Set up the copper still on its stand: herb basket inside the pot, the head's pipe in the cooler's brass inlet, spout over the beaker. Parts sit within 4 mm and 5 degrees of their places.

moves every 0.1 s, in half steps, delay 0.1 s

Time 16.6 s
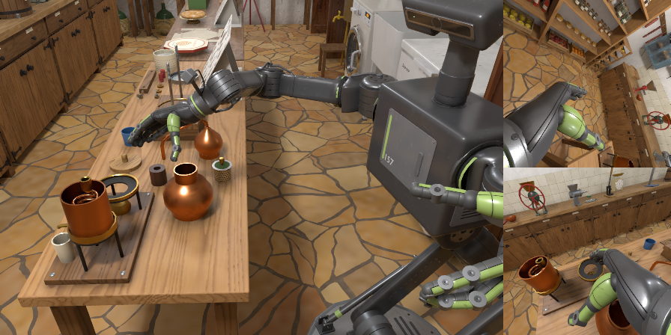C533 R444620456460571442418500557096t516479618i521615619m504615620r487615617l473610598e514610536 L546577331404521521511458590096t515512623i521394624m504394625r487393622l472396602e656596323

R567526574
R562524571
R557522565
R545522548
R531524532
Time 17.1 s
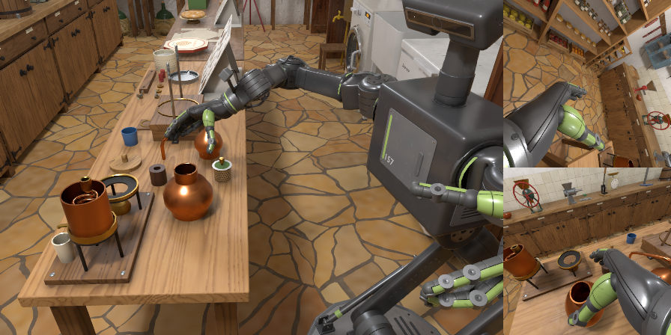C533 R460627474460572443417499556096t516479618i521615619m504615620r487615617l473610598e531610555 L546577331404521521511458590096t515512623i521394624m504394625r487393622l472396602e656596323

R513528512
R500532497
R495528488
R494518490
R496508495
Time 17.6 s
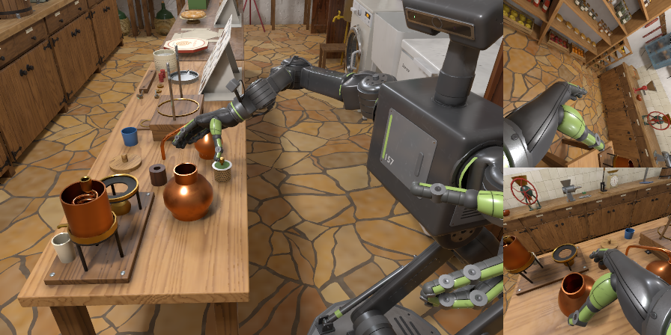C533 R461634474461572443417500556096t516479618i521615619m504615620r487615617l473610598e532612556 L546577331404521521510458590096t515512623i521394624m504394625r487393622l472396602e656596323

hold
hold
Rl499503498
hold
hold
R497500500
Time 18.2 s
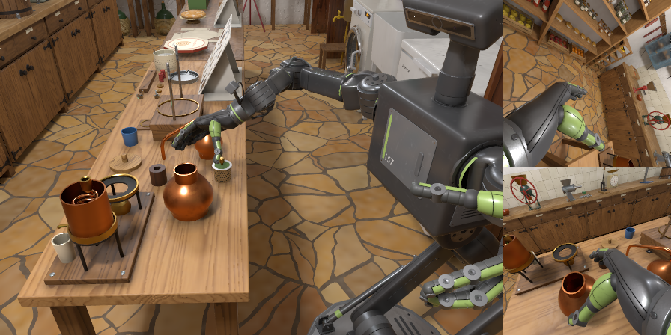C533 R461634474461572443417500556096t516479618i521615619m504615620r487615617l472613596e532612556 L546577331404521521510458590096t515512623i521394624m504394625r487393622l472396602e656596323

R496500498
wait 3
Ri500499500
Rt499502502i501497502m501499501r500492502l500498501
Rt499505504i502494504m502496503r500460500l501479510
Rt500509505i502492505m502493504r502434479l505444504
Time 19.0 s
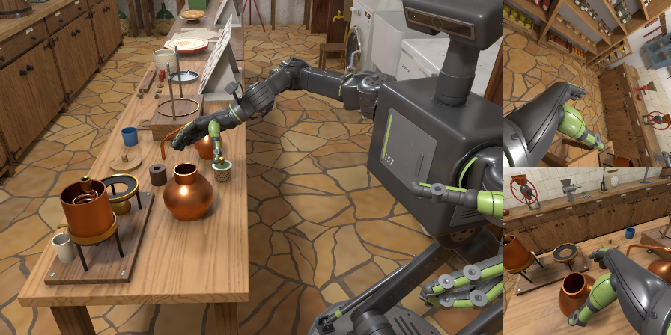C533 R461634473461572443417500556096t515479618i521614619m504615620r487613617l472612596e532613555 L546577331404521521510458590096t515512623i521394624m504394625r487393622l472396602e656596323

Rm502492503r503440453l507432476
Ri501496502m501495503r500468452l505453455
Rm500498501r501492473l502483465
Rl501499483
Rr500500498l501500498
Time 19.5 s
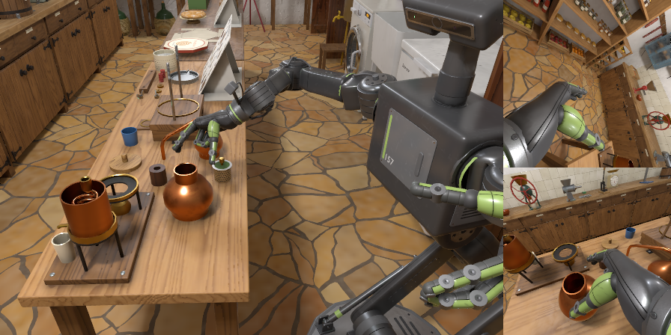C533 R461634473461572443417500556096t515488623i524606624m506607625r490540568l478538564e532613555 L546577331404521521510458590096t515512623i521394624m504394625r487393622l472396602e656596323

R499502498t500511501i500488501m500488500r500500498l500501497
R498506494t500510503i500495502m500494501r500500497l500500497
R492514488t500505500i500498500m500497500r500500499l500500498
R486522481t500503500i500497500m500496500
R485526476t500500499i500496499m500496499
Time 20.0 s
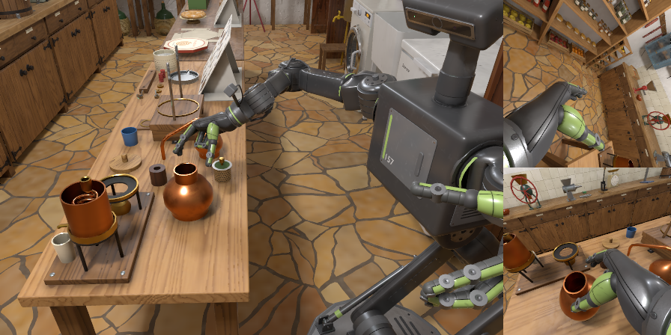C533 R460636472461572443417500556090t515496625i524601626m506600626r490540565l478539560e530614554 L546577331404521521510458590096t515512623i521394624m504394625r487393622l472396602e656596323

R486526478t500500499i500498498m500495500
R490522482499498498500t500500499i500502498
R492514488t500502500i500501499
R495506494500500500500t500518501i500493501m500491500r500501498l500501498
R497502497t499500500i500499500m500499500r500501500l501500500
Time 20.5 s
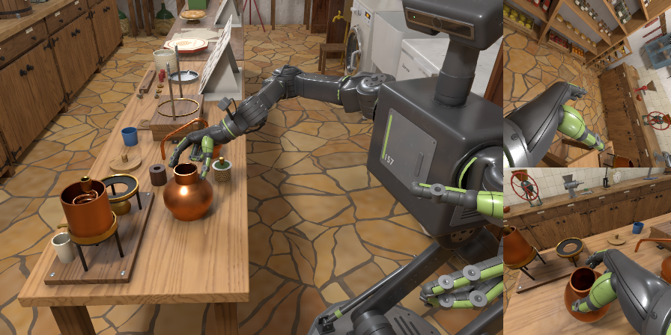C533 R456642467462572442417501555082t515498625i524596625m506594625r490540566l478539560e526617550 L546577331404521521510458590096t515512623i521394624m504394625r487393622l472396602e656596323

Rt500497499m500502500r500500501
Rl500500501
Ri500501500
R498500501t500510500i500488500m500488500
R497502500t500513500i500488500m500488500
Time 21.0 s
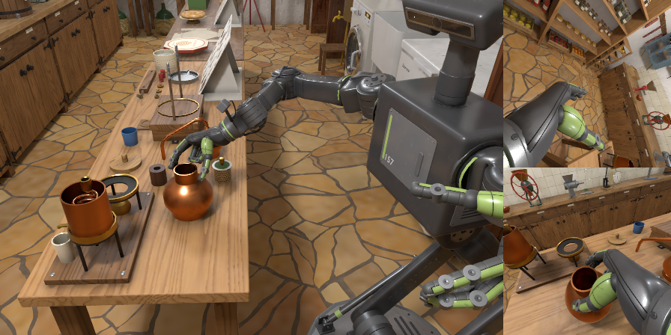C533 R456643466462572442417500556079t515500624i524594626m506593625r490540566l478539560e526617549 L546577331404521521510458590096t515512623i521394624m504394625r487393622l472396602e656596323

R497504500t500512500i500490500m500488500
Rt500510500i500491500m501500500
R502500499t500509500i500496500m500495499r500500499l501500499
Rt501526496i499489499m500486497r500500497l501500497
Rt503540489i498480497m499478494
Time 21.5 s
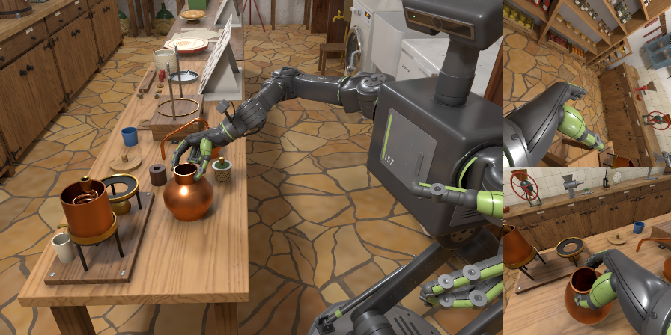C533 R456643466461572442417500556056t515512625i524582626m507584626r490540566l478539560e526618549 L546577331404521521510458590096t515512623i521394624m504394625r487393622l472396602e656596323

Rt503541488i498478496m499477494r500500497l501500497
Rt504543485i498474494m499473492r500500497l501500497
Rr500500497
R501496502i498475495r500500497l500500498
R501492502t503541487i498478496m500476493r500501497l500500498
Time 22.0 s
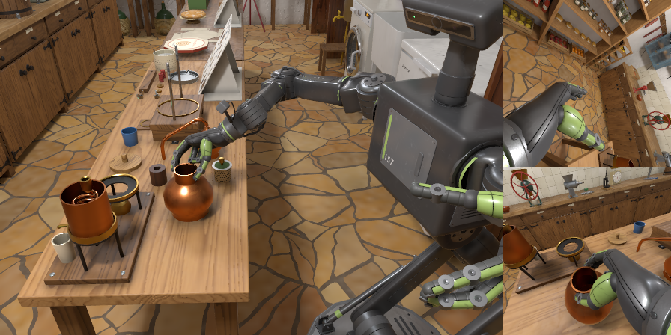C533 R456643466462572442417500556052t516514624i524581625m506582625r490540561l479539555e526618549 L546577331404521521510458590096t515512623i521394624m504394625r487393622l472396602e656596323

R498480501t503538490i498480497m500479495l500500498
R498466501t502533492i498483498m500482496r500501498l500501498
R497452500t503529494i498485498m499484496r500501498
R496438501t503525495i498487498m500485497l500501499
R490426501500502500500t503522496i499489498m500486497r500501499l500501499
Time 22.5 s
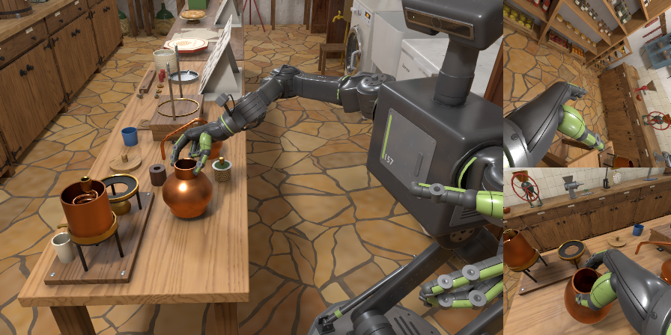C533 R455636466462572442417501556053t514513624i524580626m506582626r490541557l479540552e524615548 L546577331404521521510458590096t515512623i521394624m504394625r487393622l472396602e656596323

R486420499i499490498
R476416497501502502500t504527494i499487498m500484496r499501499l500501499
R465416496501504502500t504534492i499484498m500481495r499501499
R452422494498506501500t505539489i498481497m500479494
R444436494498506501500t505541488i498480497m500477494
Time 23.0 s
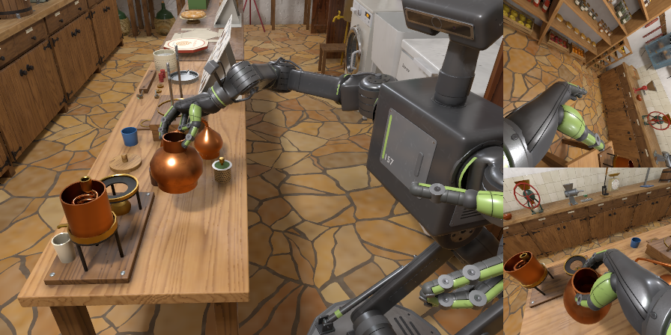C533 R448614465460572444418500558053t515513624i524580625m506581625r490543556l478542551e517608541 L546577331404521521510458590096t515512623i521394624m504394625r487393622l472396602e656596323

R435450493500508500500i498480496m499478494
R424460492500510500500t504539489i498481496
R417472490500510503500t504537491i499483497m500480495
R414484490500510503500t503533492i499485497m501482495
R421498492500510500500t503530493i499486498m501484496
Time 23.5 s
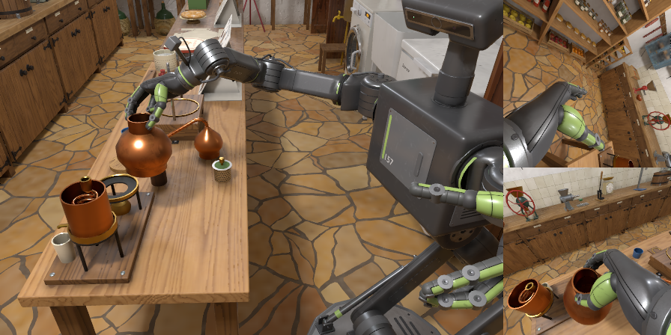C533 R428604463456572447423501564052t515513624i524579625m506581625r490543556l478542551e508603526 L546577331404521521510458590096t515512623i521394624m504394625r487393622l472396602e656596323

R432508493498508501500t503528494i499488498m500485496
R448518495500506503500t502526495i499489499m500486497
R460530497500506503500
R475536498t503527495
R487536501t503529494i499487498m500484496
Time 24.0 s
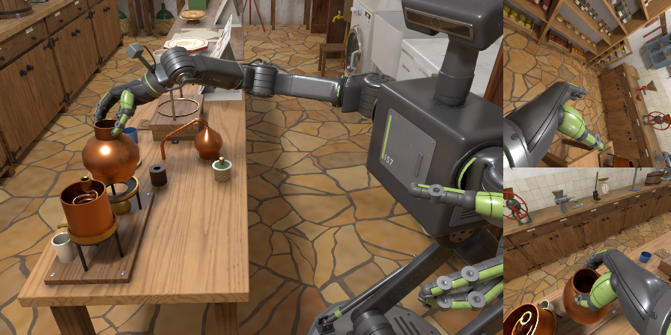C533 R413609461453572449427501568053t515513624i524580625m506581626r490543556l478542551e505604518 L546577331404521521510458590096t515512623i521394624m504394625r487393622l472396602e656596323

R496528501t503531494i498485498m500483496
R500518503500502500500t503533492i498484497m500482495
R503506503t504534492
hold
hold
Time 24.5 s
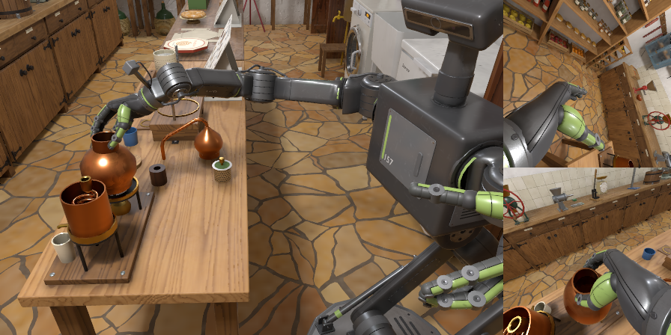C533 R410616461452572450428500569053t515513624i523579625m506581625r490543556l478542551e505607517 L546577331404521521510458590096t515512623i521394624m504394625r487393622l472396602e656596323

hold
hold
hold
R505494503
hold
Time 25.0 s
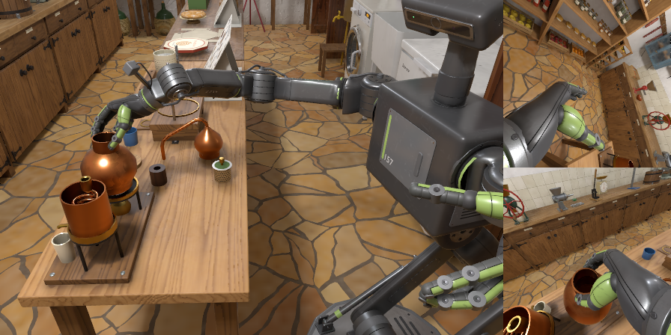C533 R410616461452572450428500569053t515513624i523579625m506581625r490543556l478542551e505607517 L546577331404521521510458590096t515512623i521394624m504394625r487393622l472396602e656596323

hold
hold
R500496503503500497500
R498496501506500495500
R498496501509500495500
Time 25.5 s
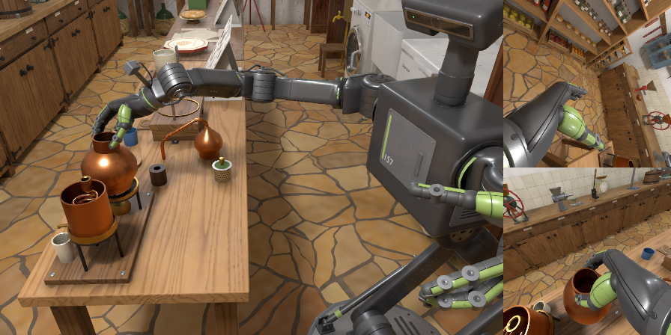C533 R410616461453573451428501569053t515513624i523579625m506581625r490543556l478542551e505606517 L546577331404521521510458590096t515512623i521394624m504394625r487393622l472396602e656596323

R498496501509500495500
R500498503
R501502502
hold
hold
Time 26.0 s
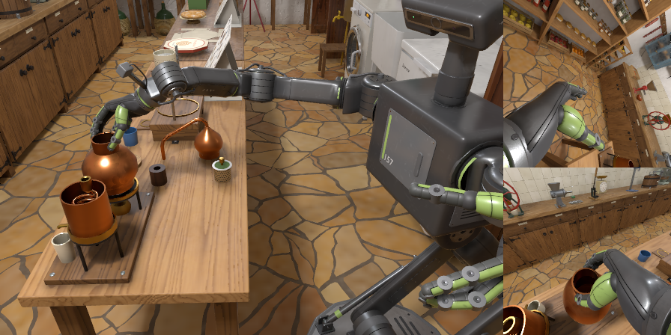C533 R410618461456577455428500569053t515513624i523579625m506581625r490543556l478542551e504605514 L546577331404521521510458590096t515512623i521394624m504394625r487393622l472396602e656596323

hold
R503496503503500497500
R503498503505500496500
hold
hold
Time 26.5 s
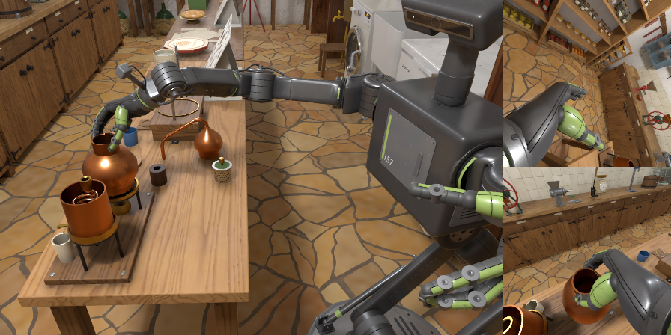C533 R410618462457579456428499569053t515513624i523579625m506581625r490543556l478542551e504605514 L546577331404521521510458590096t515512623i521394624m504394625r487393622l472396602e656596323

hold
R504496502
R503500503
R503504503
R503506503
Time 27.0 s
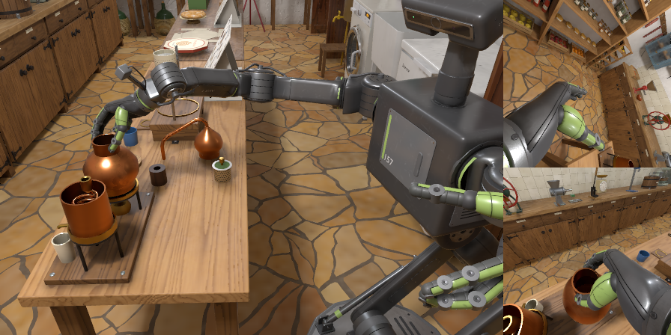C533 R410618462457579456428499569053t515513624i523579625m506581625r490543556l478542551e504605514 L546577331404521521510458590096t515512623i521394624m504394625r487393622l472396602e656596323

R503506503
R503504503
R503502500
R503500500
R501500502
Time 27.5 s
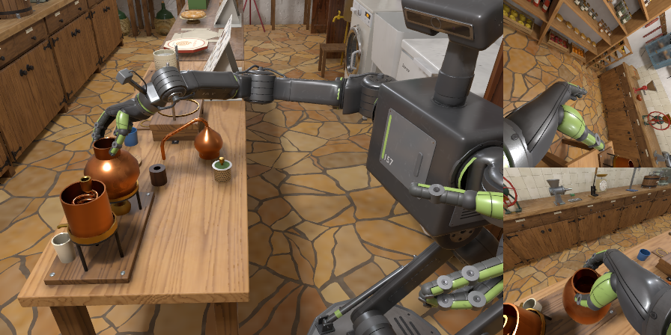C533 R410621462457579456428499569053t516513624i523579625m506581625r490543556l478542551e504606514 L546577331404521521510458590096t515512623i521394624m504394625r487393622l472396602e656596323

R501500502
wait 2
Rt501518497i500492499m500491498
Rt499500500i500500501m500500501
R501498502t500498500i500502500m500502500
R501496502t500496500i499504500m500504500
R504492505t500490499i499510499m500510499r500499502l500499501
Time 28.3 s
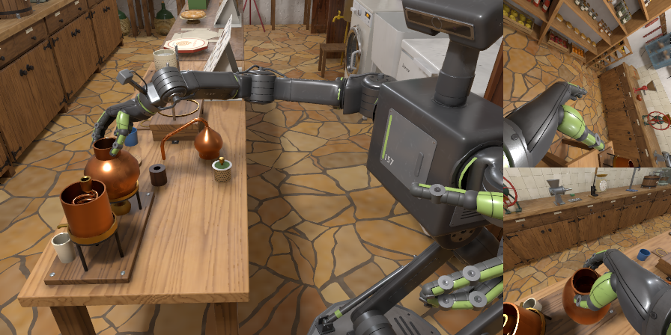C533 R410621462457579456428499569058t516509624i524582626m506583626r490543556l478542551e504606514 L546577331404521521510458590096t515512623i521394624m504394625r487393622l472396602e656596323

R511484512t499482499i500519499m500519499r501497503l501497503
R520470523t499486500i500514500m500513500r500498506l500499504
R532462533500498500500t499493500r500499504l501499503
R545466543500496500500r500500503l500501504
R556476549500494500500t500501500r500500502l501499504
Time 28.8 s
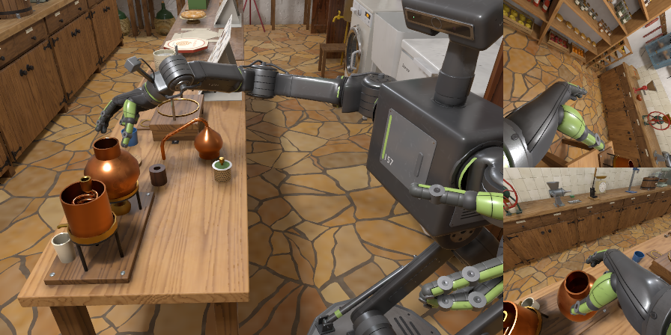C533 R415615467457579456427499569091t515493624i523599625m506599625r490540561l478540555e506604519 L546577331404521521510458590096t515512623i521394624m504394625r487393622l472396602e656596323

R564496555497492500500r500500502l501499504
R571518557497490500500r500500502
R576532559497488500500r500500502l500500501
R582536563497488500500r500500502
R582536563497488500500
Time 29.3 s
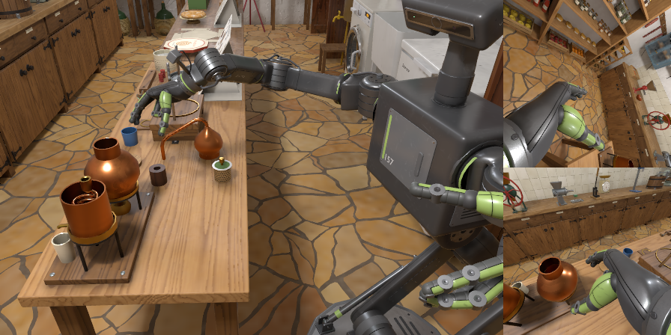C533 R434617481460578451422499562090t515494624i523599625m506599625r490540565l479539559e517607541 L546577331404521521511458590096t515512623i521394624m504394625r487393622l472396602e656596323

R582538563497486500500
R582538563497486500500
R581536562497486500500
R583538561497486500500
R581538559497488500500
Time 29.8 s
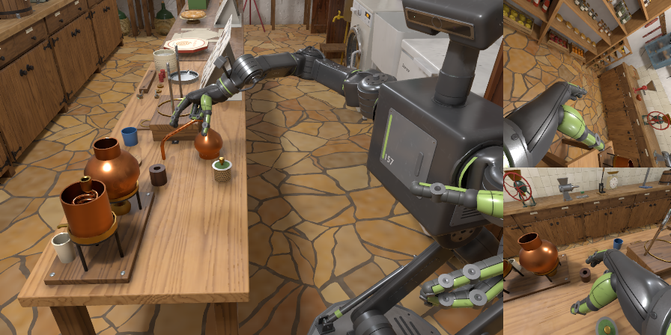C533 R459629500466576444414500552090t515494624i523599625m506599625r490540566l479539559e551605567 L546577331404521521511458590096t515512623i521394624m504394625r487393622l472396602e656596323

R580536560497488500500
R576536559497488500500e619466523
R565534547499488498500e598474512
R550534533499490498500
R530540513499494498500
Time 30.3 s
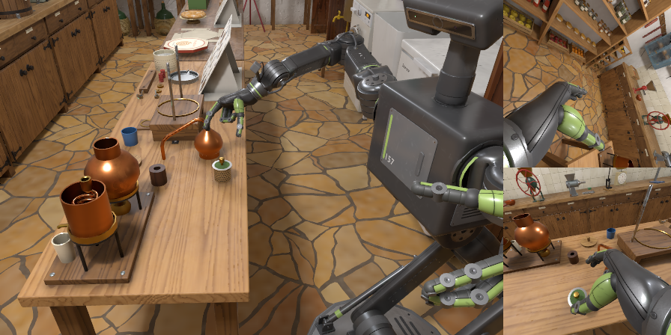C533 R479638513471575440409500542090t515494624i523599625m506599625r490540566l479539559e579596572 L547577332404521521511459590096t515512623i521394624m504394625r487393622l472396602e656596323

R513542497499496498500
R501530489
R497518487
R496508493500500500500
R497502497
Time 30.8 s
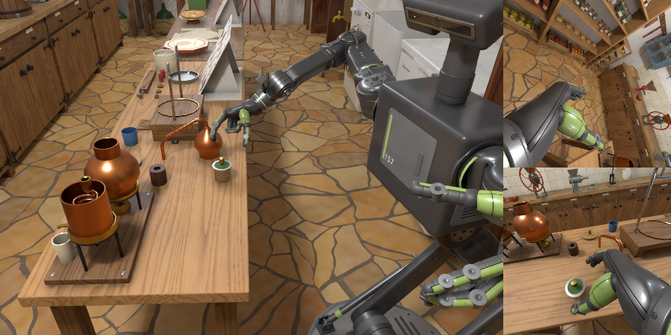C533 R481646512473574439409500541090t515494624i523599625m506599625r490540566l479539559e579596572 L546577331404521521510458590096t515512623i521394624m504394625r487393622l472396602e656596323

hold
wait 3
R496500498
R495502497
hold
hold
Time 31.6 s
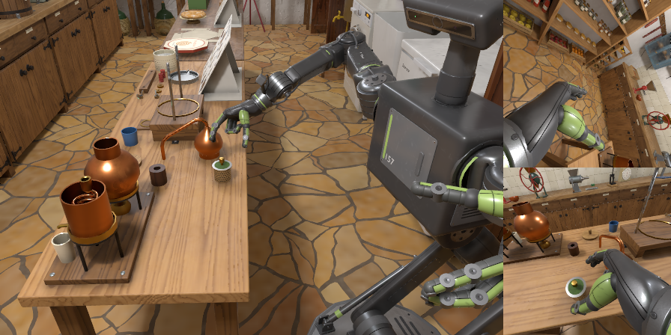C533 R480646512473574439409500541090t515494624i523599625m506599625r490540566l479539559e578597572 L547577331404521521511458590096t515512623i521394624m504394625r487393622l472396602e656596323

R497500500
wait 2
Ri499501500m499494499
Rt500498500i497503500m498472493
Rt500495500i494505499m499451472
Rt500495499i493505498m501455458
Rm502476460
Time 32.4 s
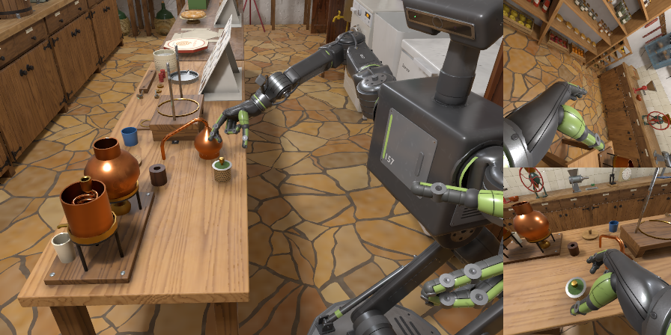C533 R480646512473574439409500541075t515490624i519604625m504557607r490540566l479539559e578597572 L547577331404521521510458590096t515512623i521394624m504394625r487393622l472396602e656596323

Rm501493481
Rt500499500m500498493
Rm500500496
hold
hold
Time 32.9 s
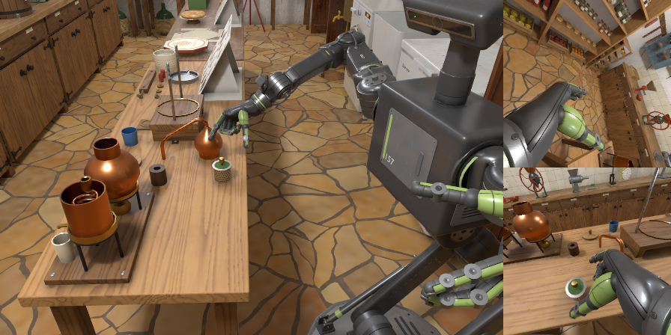C533 R480646512473574439409500541072t515488623i515606623m506543575r490540566l479539559e578597572 L547577331404521521510458590096t515512623i521394624m504394625r487393622l472396602e656596323

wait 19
R496504495t500502501i500496502
R495508491t500511501i500482502
R494514487t500512501
R490520482501500502500t500513501i500488500
R488522481i500490500
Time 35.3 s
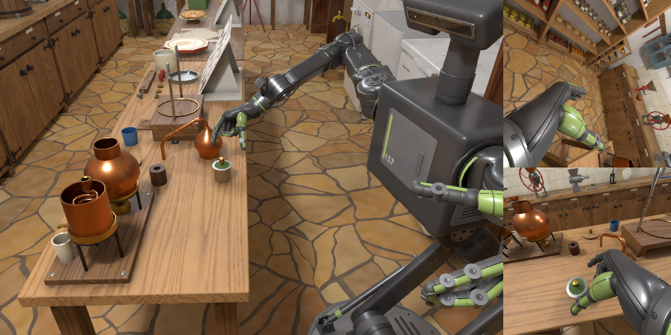C533 R479648510473574439409500541057t515495624i515590626m506544574r490540566l479539559e576598572 L547577331404521521511458590096t515512623i521394624m504394625r487393622l472396602e656596323

R490524480i500488500
R491520484t500502498i500488500
R492514488t500507499i500490500
R495510491t500510500i500495500
R496508493t500511500i500497500
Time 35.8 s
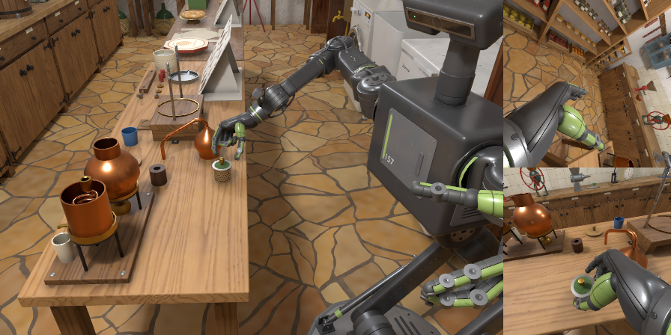C533 R477654505473575439409500541035t515508624i515573626m506544574r490540566l479539559e569601572 L547577331404521521510458590096t515512623i521394624m504394625r487393622l472396602e656596323

R496506493t500511500
R496506495t500499500i500497500
R497502497t500509498i501487497m500500499r500500499l500500499
Rt500504500i500499500m501500500r500500501l501500500
R499500498t500505500i499503500m500500501r500500501
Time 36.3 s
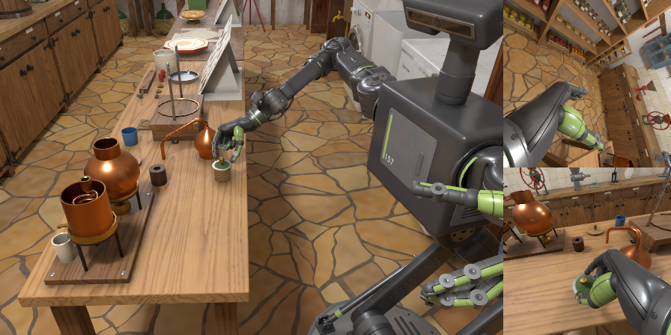C533 R477655504473575439409499541023t515518624i516567625m506544574r490540566l478539559e568601572 L547577331404521521510458590096t515512623i521394624m504394625r487393622l472396602e656596323

Rm500500501l500500501
Rt500504500i500496500
R497502497t500505500i500496500
R498504494t500505500i500496500
Rt500504500i500496500
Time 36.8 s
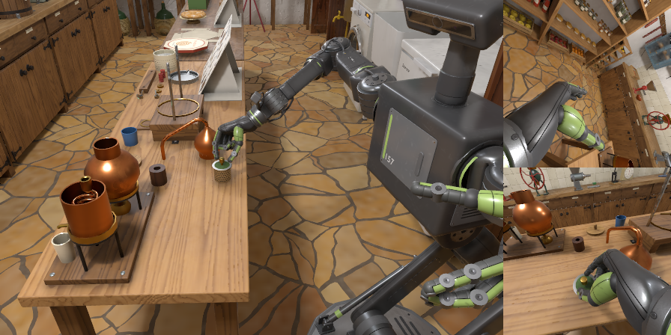C533 R476655504473575439409500541015t515525624i515566625m506544575r490540566l478539560e568602572 L547577331404521521510458590096t515512623i521394624m504394625r487393622l472396602e656596323

Rt500504500i500496500
Rt499504500i500495500
Rt500504500i501495500
Rt500504500i501495500
Rt500504500
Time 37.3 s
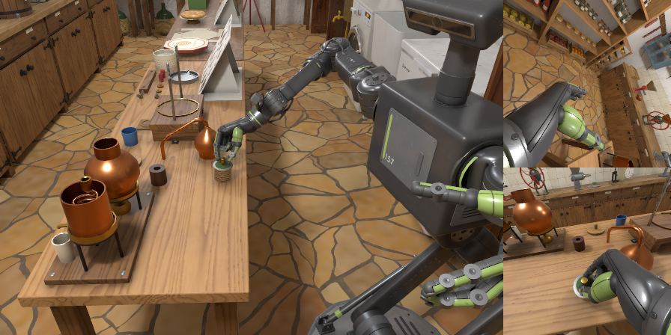C533 R476656504473575439409500541005t515532624i516560626m506544575r490540566l478539560e567602572 L547577331404521521510458590096t515512623i521394624m504394625r487393622l472396602e656596323

Rt500503499i500496499m500500499r500500499l500500499
Rt501508497i501491496m500500497r500500497l501501498
Rt501513495i502486494l501500497
Rt501514495i502487495m500500497r500500497l501501497
R497494500m500500497r500500497
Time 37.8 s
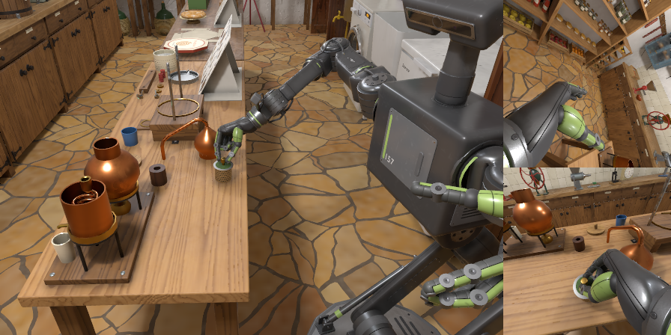C533 R476656504473575439409500541003t515533624i516558625m506544572r490540564l479539557e567602572 L547577331404521521510458590096t515512623i521394624m504394625r487393622l472396602e656596323

R497486500m500500497r500500497l500500498
R499474498m500500497r500500497l500500498
R497460497
R495446497t502513496m500500497r500501497l500501498
R489434494
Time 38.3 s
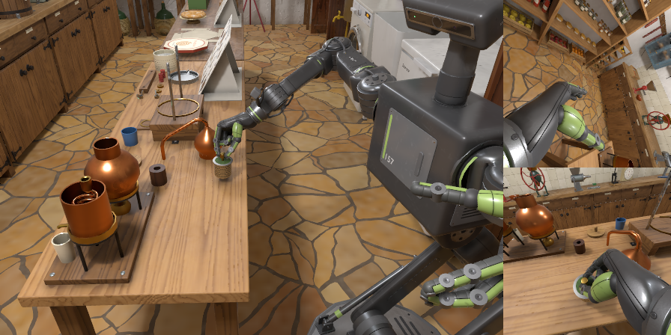C533 R476651504472575439409500541003t515533624i516559625m507544568r490540560l479540554e568601572 L547577331404521521510458590096t515512623i521394624m504394625r487393622l472396602e656596323

R482422489500502500500m500500497r500501498l500501498
R476414484500504500500
R467412478500506500500m500500497r500501498l500501498
R459416475500506500500
R451422468500506500500
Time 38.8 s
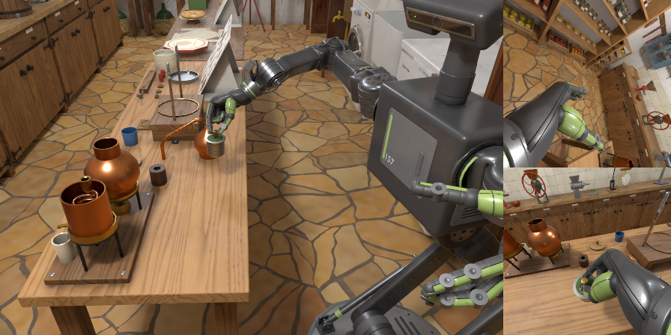C533 R471629500471574440410500543003t515533624i516558625m507544564r490541557l478541552e563602571 L547577331404521521510458590096t515512623i521394624m504394625r487393622l472396602e656596323

R444428464501508502500m500501499r499502500
R437436459501510502500
R433442457500512500500e404496448 Le500500500
R431450454500512500500
R428456451501512502500
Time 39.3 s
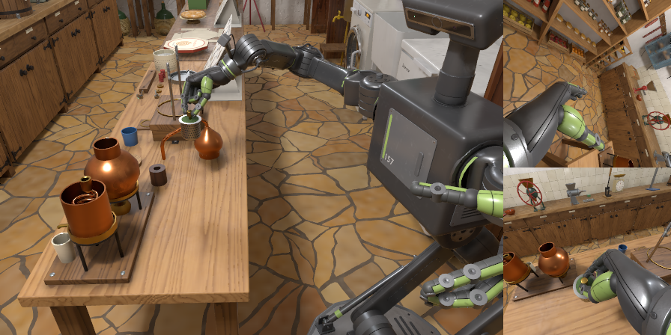C533 R456611490467575442414500550003t515533624i516558625m507545562r490543556l478542551e538604561 L546577331404521521510458590096t515512623i521394624m504394625r487393622l472396602e656596323

R427464450501512502500
R425466451498512501500
R424468450498512501500
R424470450501512502500
R425474448501514502500
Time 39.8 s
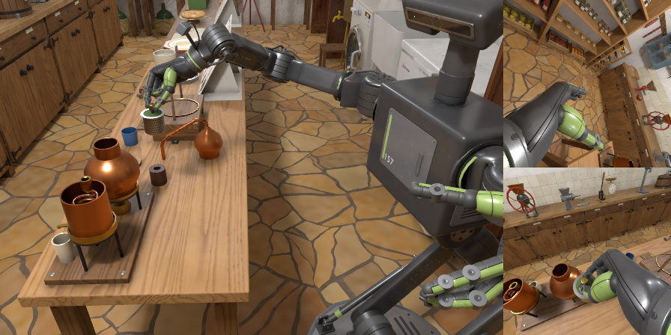C533 R435601477461575446419501559003t515533624i516558625m507545562r490543556l478542551e517601541 L546577331404521521510458590096t515512623i521394624m504394625r487393622l472396602e656596323

R428476451500514503500
R435482456500510503500
R444488464500508503500
R455498473498508501500
R469504482498506501500
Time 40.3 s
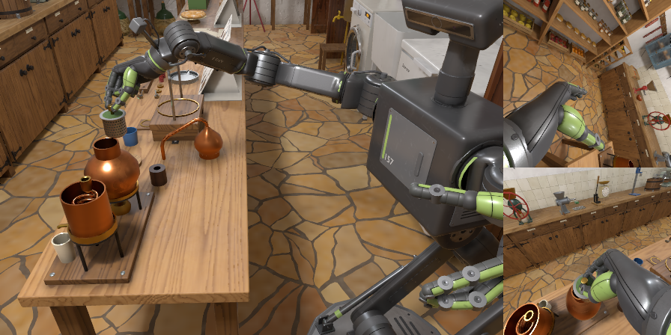C533 R415596463455575451426500568003t515533624i516558625m507545562r490543556l478542551e505594516 L546577331404521521510458590096t515512623i521394624m504394625r487393622l472396602e656596323

R482508492
R493510498501502502500
R498506501
hold
hold
